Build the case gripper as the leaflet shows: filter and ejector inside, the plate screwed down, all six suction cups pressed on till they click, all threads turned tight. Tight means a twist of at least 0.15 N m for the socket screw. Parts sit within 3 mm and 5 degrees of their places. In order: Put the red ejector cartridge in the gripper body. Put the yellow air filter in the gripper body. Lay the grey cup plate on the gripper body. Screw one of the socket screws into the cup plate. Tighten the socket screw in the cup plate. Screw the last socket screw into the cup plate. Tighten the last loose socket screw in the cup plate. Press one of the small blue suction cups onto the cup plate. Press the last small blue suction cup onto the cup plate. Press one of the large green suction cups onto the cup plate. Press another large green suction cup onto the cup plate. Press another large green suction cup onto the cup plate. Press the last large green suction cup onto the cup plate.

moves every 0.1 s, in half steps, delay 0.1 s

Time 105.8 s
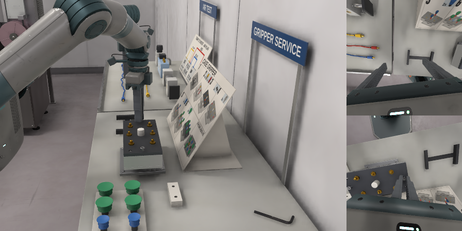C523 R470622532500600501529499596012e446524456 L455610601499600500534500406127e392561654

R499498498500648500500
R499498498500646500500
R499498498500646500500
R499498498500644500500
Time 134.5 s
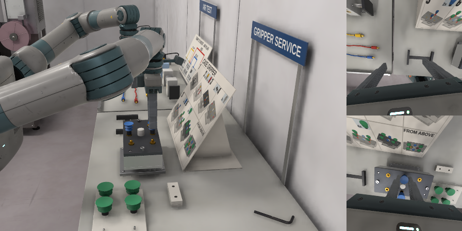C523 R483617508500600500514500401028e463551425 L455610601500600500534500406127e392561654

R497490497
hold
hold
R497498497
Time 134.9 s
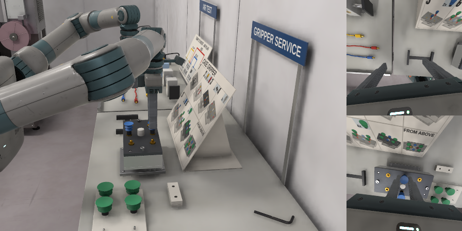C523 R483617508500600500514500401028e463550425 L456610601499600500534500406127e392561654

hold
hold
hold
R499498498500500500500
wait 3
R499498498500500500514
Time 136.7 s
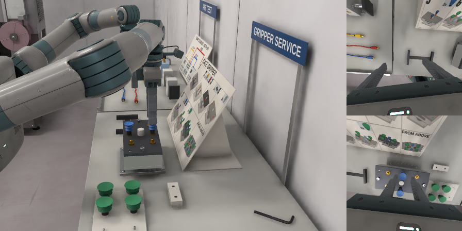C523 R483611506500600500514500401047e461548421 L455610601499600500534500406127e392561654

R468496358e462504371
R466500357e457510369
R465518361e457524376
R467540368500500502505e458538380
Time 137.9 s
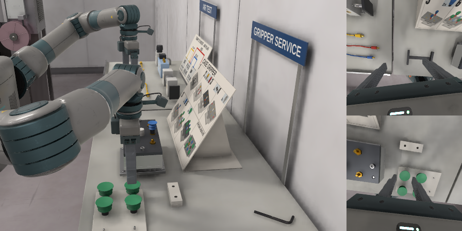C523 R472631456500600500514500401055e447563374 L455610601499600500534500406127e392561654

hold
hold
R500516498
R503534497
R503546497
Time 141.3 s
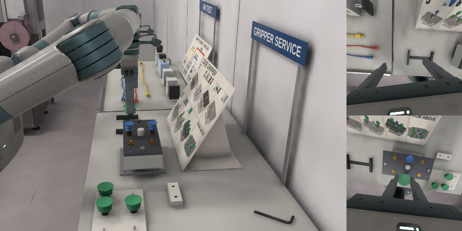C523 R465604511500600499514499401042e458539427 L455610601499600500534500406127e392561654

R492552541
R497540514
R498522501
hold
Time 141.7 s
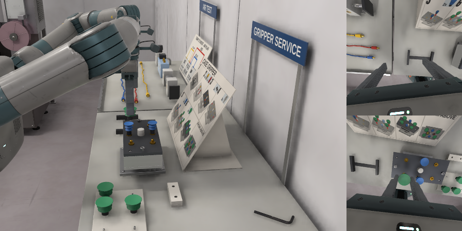C523 R464611521500600499514500401042e460542436 L455610601499600500534500406127e392561654

hold
hold
R496502499
R495506497500502498500
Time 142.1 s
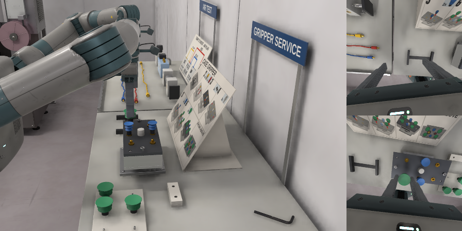C523 R464612521500600500514500401042e460543436 L455610601500600500534500406127e392561654

R493512496
R495514497
R497518497500500500500
R498520500
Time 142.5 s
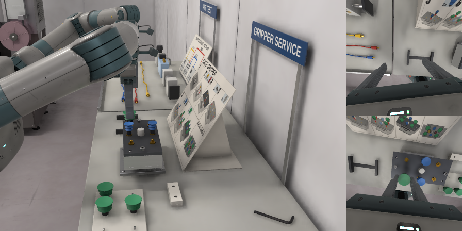C523 R463614521501600500513500401042e461543436 L455610601499600500534500406127e392561654

R499524498
R499522498
R497522497
R499526498
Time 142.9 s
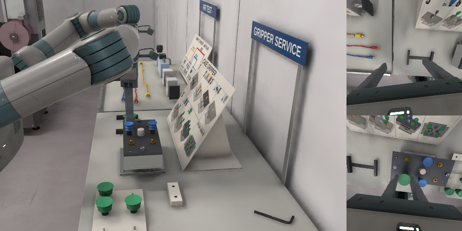C523 R464616521500600500513500401042e461545436 L455610601500600500534500406127e392561654

R499526498
hold
R497518497e503506505
R497512497e501502504
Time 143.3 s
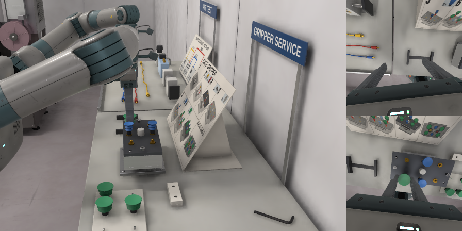C523 R464617521501600500513500401042e461545436 L455610601500600500534500406127e392561654

R497502497e499498504
R497494497e497496503
R496492499
hold
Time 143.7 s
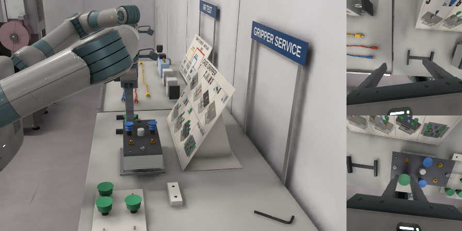C523 R464617521501600500513500401042e461544436 L455611601499600500534500406127e392561654

hold
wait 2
R497498497500500500500
hold
hold
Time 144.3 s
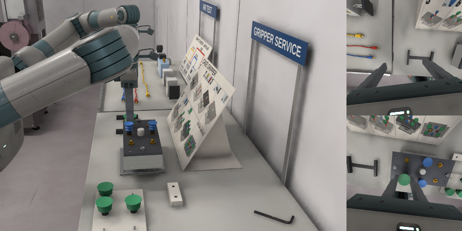C523 R464617521500600500513500401042e461544436 L455610601500600500534500406127e392561654

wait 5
R499498498500500500512
hold
hold
hold
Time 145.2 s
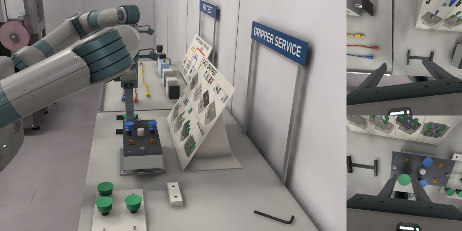C523 R464617521500600500513500401054e461544436 L455610601499600500534500406127e392561654

R499494498
R496472499
R495452488
R487454451
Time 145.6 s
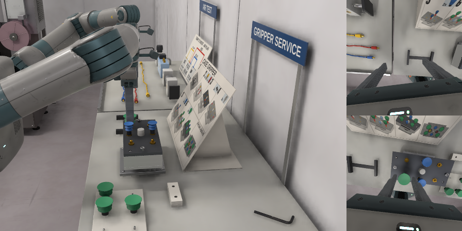C523 R464615521500600500514500401054e461544436 L455610601499600500534500406127e392561654

R482470407
R479486371e485494381
R478492356e478498367
R476494352e471504363
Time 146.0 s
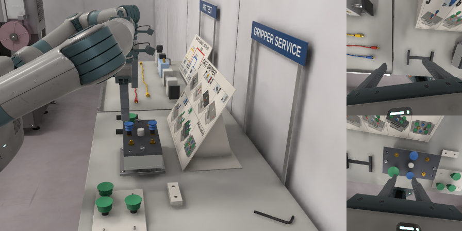C523 R461610507501600501513501401054e459541424 L455610601499600500534500406127e392561654

R475498353498500501500e467512362
R475510353e462524363
R475524355e460534366
R476546360e459548368
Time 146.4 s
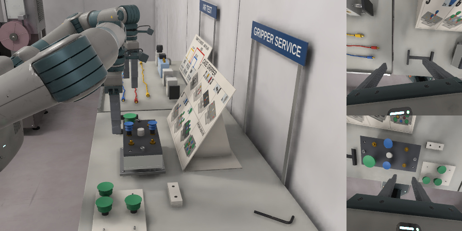C523 R458610487501600501513501401054e453542401 L455610601500600500534500406127e392561654

R478562365e458558374
R478574373e456566380
R481580386e457568394
R484580418e470562422
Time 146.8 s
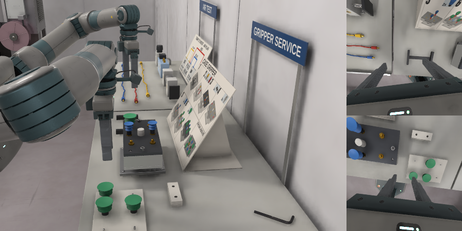C523 R455620462501600500513500401054e446551380 L455610601500600500534500406127e392562654

R490572450e487550455
R493548478
hold
hold
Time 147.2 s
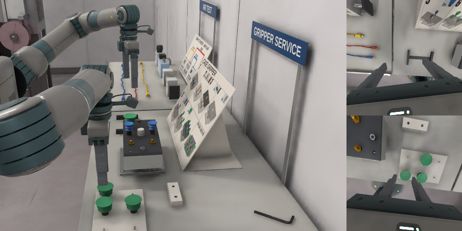C523 R453631454500600500514500401054e442559370 L455610601500600500534500406127e392562654

hold
R499502498
R501516494
R504534491
R504544493
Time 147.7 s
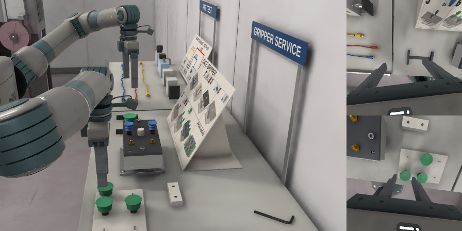C523 R453632454500600500513500401054e442560370 L455610601499600500534500406127e392562654

R501544494502500500500
R499530498
hold
hold
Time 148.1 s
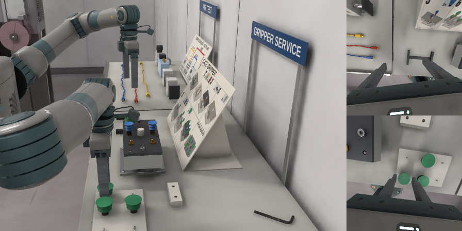C523 R454639453500600500513500401054e443565369 L455610601499600500534500406127e392562654

hold
R498498500500500500460
R498498500500500500460
R499498498500500500460
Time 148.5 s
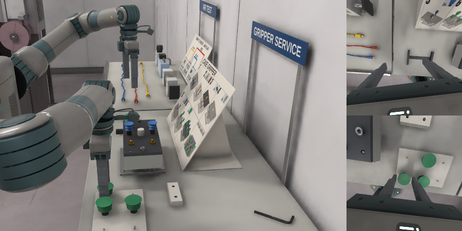C523 R454640453500600500513500401054e443565368 L455610601500600500534500406127e392562654

R499500498500500500490
R499494498500500498490
R498470500500500498490
R498438500e489464503
R498402500500500500500e483444504
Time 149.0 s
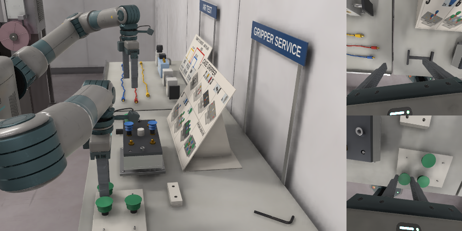C523 R454639452500600500513500401042e443565368 L455610601499600500534500406127e392562654

R498378500e478434505
R498364501e477430509
R500364506e481432518
R511378532e501434544
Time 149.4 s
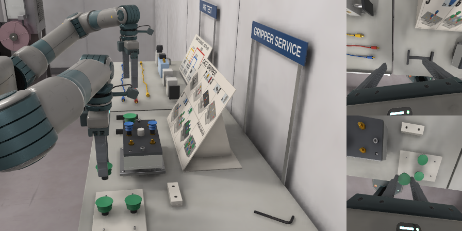C523 R454621453500600501513501401042e439555369 L455610601500600500534500406127e392561654

R521400563e524438570
R533436597e547448599
R540468617e559462616
R544490627e564476623
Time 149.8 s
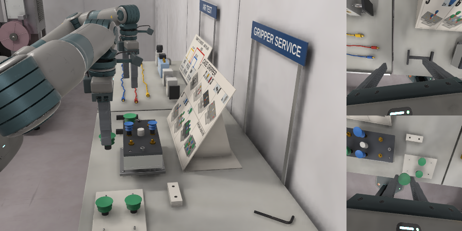C523 R456605458500600500514500401042e441544378 L455610601500600500534501406127e392561654

R545498631e561484627
R545500631e554488629
R545500631e550494630
R545502631e543498631
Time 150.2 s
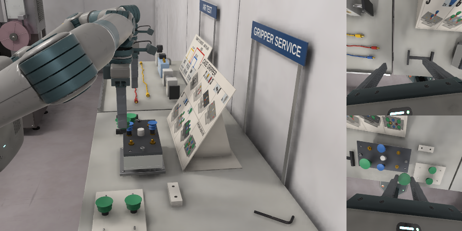C523 R465603482499600500513500401042e451540398 L455610601499600500534500406127e392561654

R547502632e537502633
R548502630e530504633
R546504627e524510634
R542514618e521518623
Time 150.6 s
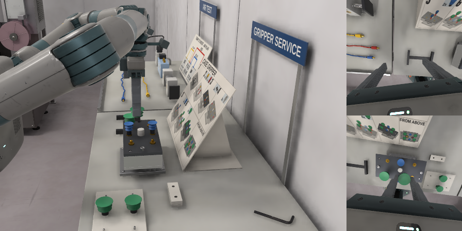C523 R472603504499600500513500401042e457540420 L455610601499600500534500406127e392561654

R536530602e518526608
R526544570
R514552536
R505540512
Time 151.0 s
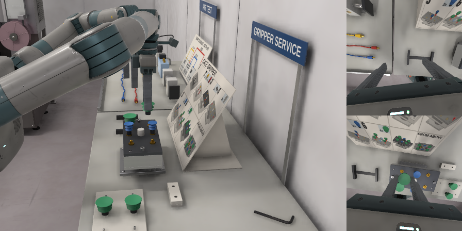C523 R479607522499600500514500401042e460543438 L455610601500600500534500406127e392561654

hold
hold
hold
hold
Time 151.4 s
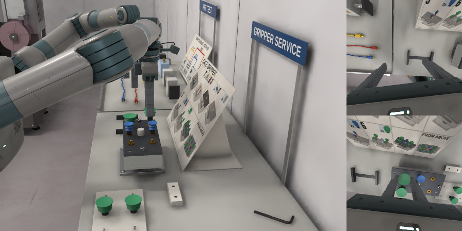C523 R480612523500600500513500401042e461545440 L455610601499600500534500406127e392561654

R494504499500498500500
R492510498
R492516498
R496518499
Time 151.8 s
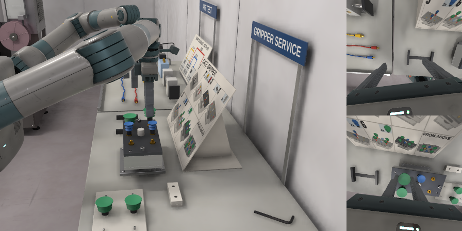C523 R479612523500600500514500401042e462546440 L455610601499600500534500406127e392561654

R497518497
R499520498
R497524497
R499524498
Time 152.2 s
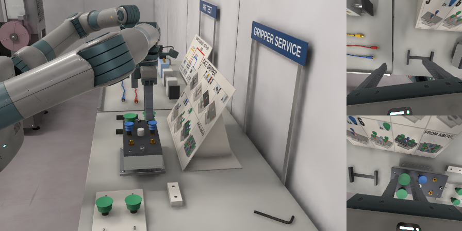C523 R479616523500600500514500401042e462547440 L455610601500600500534500406127e392561654

R497522497
R499526498
R499528498
R496524499
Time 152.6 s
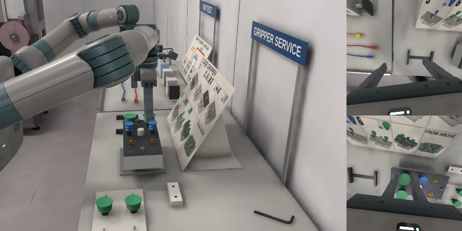C523 R479617523501600501514501401042e463548439 L455610601500600500534500406127e392561654

R496520499
R496512499
R497502497
R496494499
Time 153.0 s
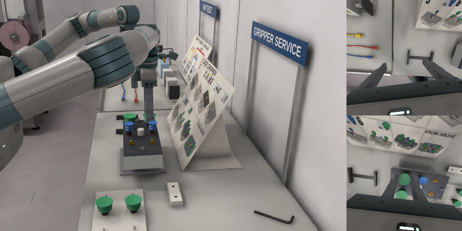C523 R479617523501600501514500401042e463548439 L455610601499600500534500406127e392561654

R496492499
hold
hold
hold
hold
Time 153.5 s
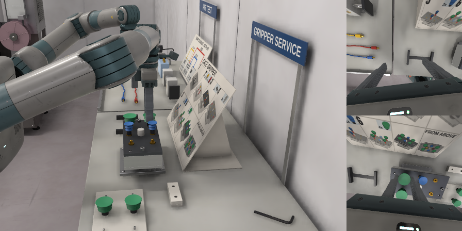C523 R479617523500600500514500401042e463548439 L455610601499600500534500406127e392561654

R497498497
hold
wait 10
R499498498500500500512
hold
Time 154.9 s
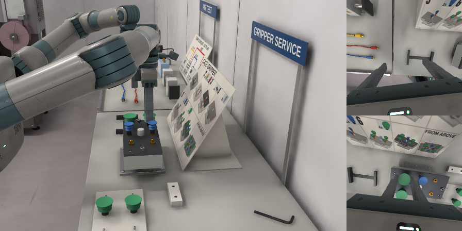C523 R479617523500600501514500401042e463548439 L455610601499600500534500406127e392561654

R499498498
hold
R499496498
R497476497
R495454495
R495452464
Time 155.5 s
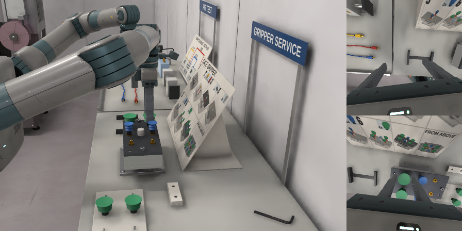C523 R479617523500600500514500401054e463548439 L455610601499600500534500406127e392561654

R492468424
R493484387
R492494368e489498382
R492494362e481500378
